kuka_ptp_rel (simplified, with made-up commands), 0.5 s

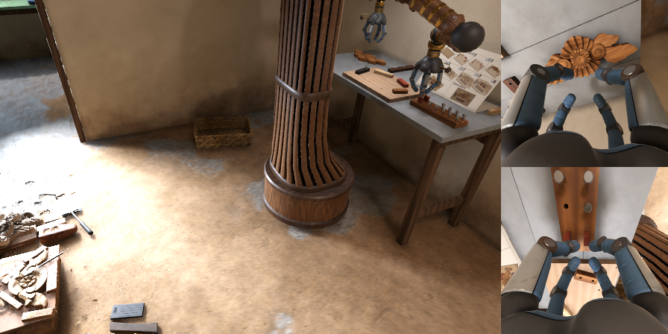R joints 80 70 -121 129 54 -80 -78, 433 -313 94, 0 1 -100, -72 69 0, 32, tips 0 -26 179, 25 0 179, 0 26 179, -26 0 179. L joints 64 65 -91 90 65 -89 -37, 686 434 143, 0 0 -100, -44 90 0, 62, tips 0 41 179, 41 0 179, 0 -41 179, -41 0 178. Torso joints 464. Base. Camera -1059 -1568 808, 31 75 -58, 93 -37 1

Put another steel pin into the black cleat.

R: PTP_REL {A1 6.62, A2 4.15, A3 -1.50, A4 -3.56, A5 2.59, A6 6.01, A7 -9.59}
R: GRIP(31.3)
L: PTP_REL {A1 -0.07, A2 0.00, A3 0.01, A4 -0.13, A5 0.01, A6 0.02, A7 -0.05}
L: GRIP(62.2)
